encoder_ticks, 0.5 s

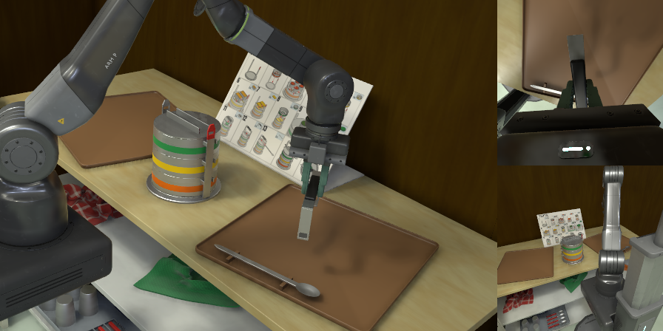R joints 28 43 76 0 61 -61, 516 -317 920, 0 -1 -100, 55 -84 1, 21. Torso joints 434. Base. Camera -431 -1011 1552, 65 60 -46, 71 -69 10
2366,2538,2911,2043,2737,1356,21,434,0,0,2048

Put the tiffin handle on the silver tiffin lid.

2238,2430,2995,2045,2767,1291,9,434,0,0,2048
